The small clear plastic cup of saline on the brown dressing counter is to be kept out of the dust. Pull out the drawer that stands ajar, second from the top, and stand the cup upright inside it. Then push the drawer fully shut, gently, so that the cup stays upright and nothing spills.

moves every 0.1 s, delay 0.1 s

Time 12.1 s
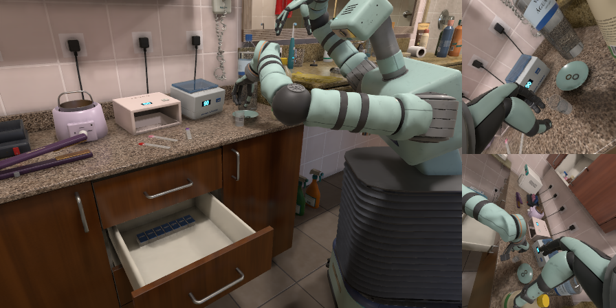C524 R550507502500600500400500509081t513490603i518589604m503590605e586497565 L509565501489599501563508423022t512478604i517444606m504443605e536542411

hold
hold
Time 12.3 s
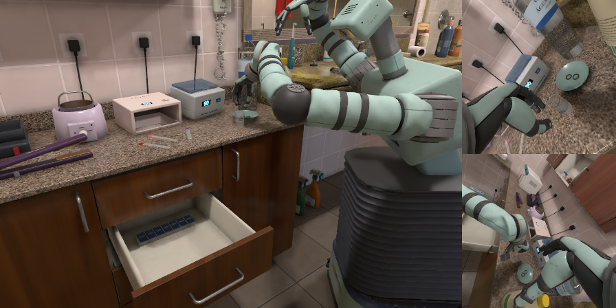C524 R550507502500600500400500509081t513490603i518589604m503590605e586497565 L509565501489599501563508423022t512478604i517444606m504443605e536542411

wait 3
L501499498
hold
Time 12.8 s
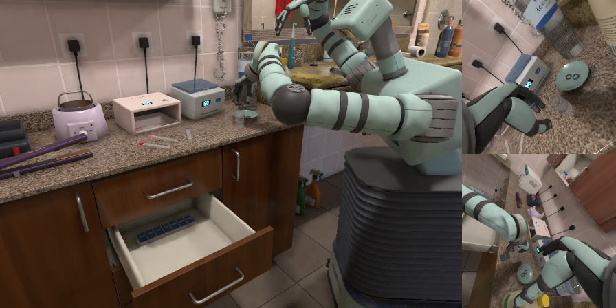C524 R550507502500600500400500509081t513490603i518589604m503590605e586497565 L509565501489599501563508423022t512478604i517444606m504443605e536542411

hold
hold
L501498503500501499500t500506501i500494500m500494500
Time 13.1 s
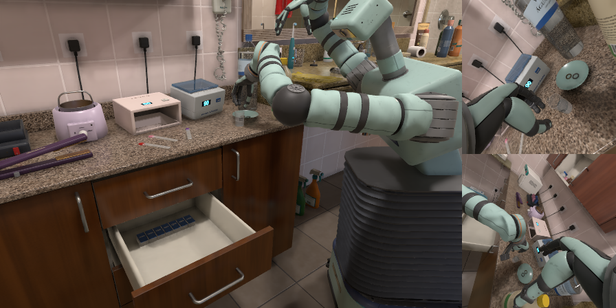C524 R550507502500600500400500509081t513490603i518589604m503590605e586497565 L509565501489599501563508423022t512478604i517444606m504443605e536542411

L500498507500502498500t500512501i500488500m500489500
L500498509500502497500t500516500i500484500m500485500
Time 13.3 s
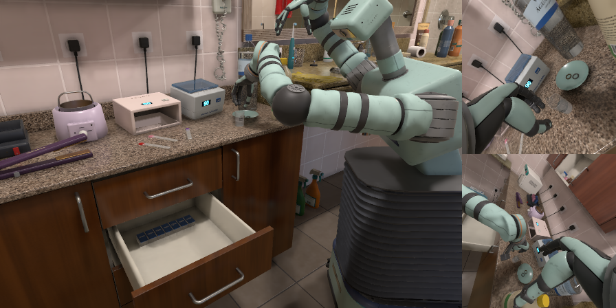C524 R550507502500600500400500509081t513490603i518589604m503590605e586497565 L509565502491600501562506422032t512483605i518438606m504438605e536542413

L500498509500502497500t500513500i500487500m500487500
L500498509500502497500
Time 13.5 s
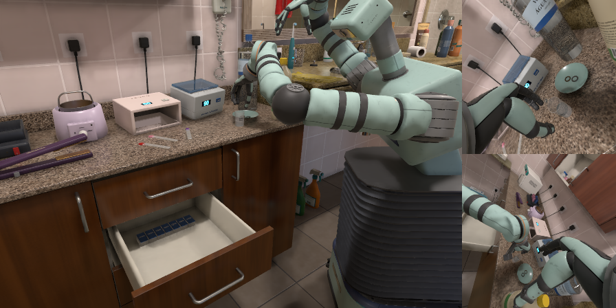C524 R550507502500600500400500509081t513490603i518589604m503590605e586497565 L509565504493600501561505421051t512492605i518428606m504429605e536542415

L500499509500503497500
L499501509500503497500
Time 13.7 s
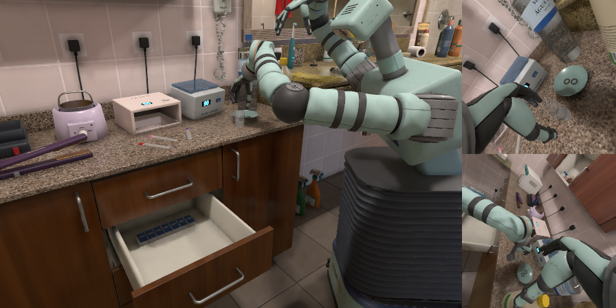C524 R550507502500600500400500509081t513490603i518589604m503590605e586497565 L508565507496600500559503419058t512496605i518425606m504425605e537542417

L499503509500502497500
L500506507500502498500
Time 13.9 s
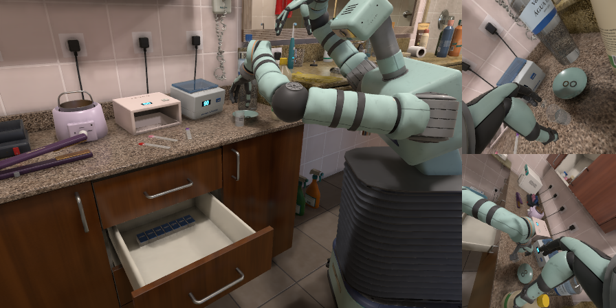C524 R550507502500600500400500509081t513490603i518589604m503590605e586497565 L508566508498600500558501419058t512496605i518425606m504425605e537543420

L500510505500501499500
L500512502
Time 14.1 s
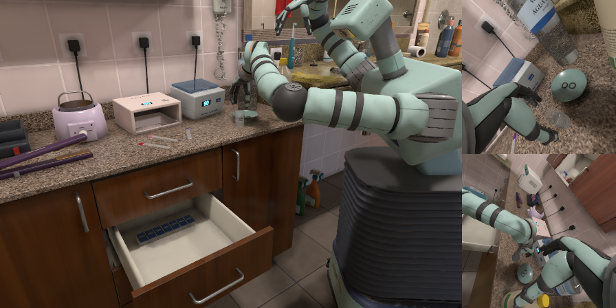C524 R550507502500600500400500509081t513490603i518589604m503590605e586497565 L508568510500600500557500418058t512496605i518425606m504425605e537544421

L501513500500500500500
L501513499
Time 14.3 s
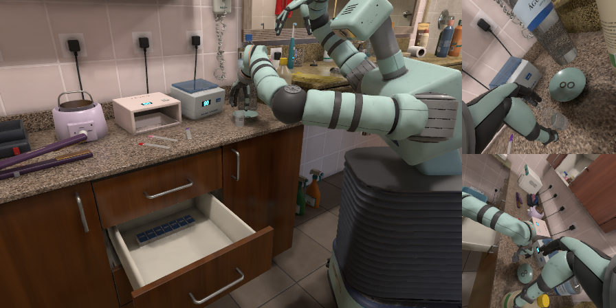C524 R550507502500600500400500509081t513490603i518589604m503590605e586497565 L508571511500600500557500418058t512496605i518425606m504425605e537546421

L501512499
L501511499
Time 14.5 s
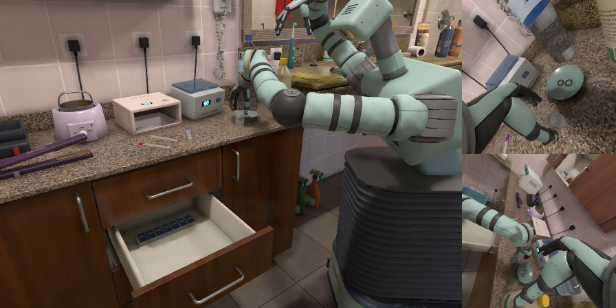C524 R550507502500600500400500509081t513490603i518589604m503590605e586497565 L508574511500600500557500418058t512496605i518425606m504425605e537548421

L501509499
L501504499
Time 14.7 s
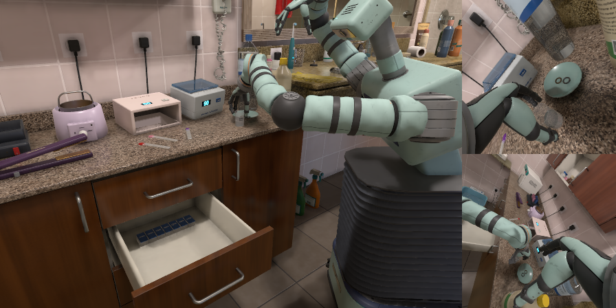C524 R550507502500600500400500509081t513490603i518589604m503590605e586497565 L508577511500600500557500418058t512496605i518425606m504425605e537550421

hold
hold
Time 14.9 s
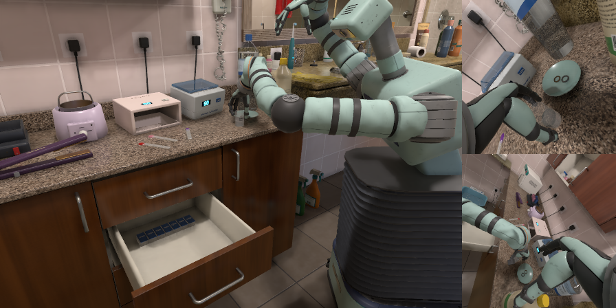C524 R550507502500600500400500509081t513490603i518589604m503590605e586497565 L508578511500600500557500418058t512496605i518425606m504425605e537550421

Lt501499500i500501500m500503500
Lt501496500i500503500m500505500
hold
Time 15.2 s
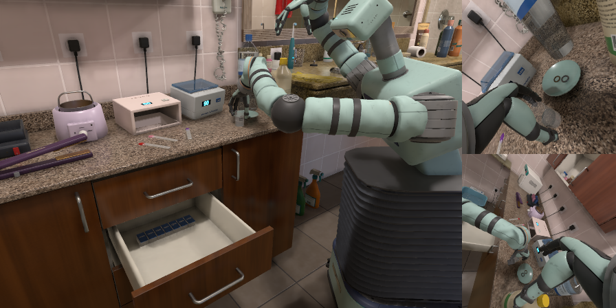C524 R550507502500600500400500509081t513490603i518589604m503590605e586497565 L508578511500600500557500418054t513494605i518427606m504429605e537550421

Lt500496500i500503500m500505500
Lt500496500i500503500m500505500
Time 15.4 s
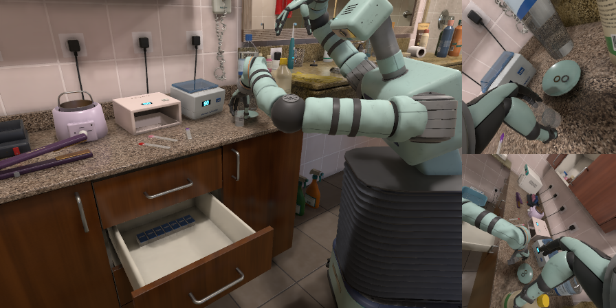C524 R550507502500600500400500509081t513490603i518589604m503590605e586497565 L508578511500600500557500418051t513492605i518428606m504430605e537550421

Li500503500m500505500
Lt500496500i500503500m500505500
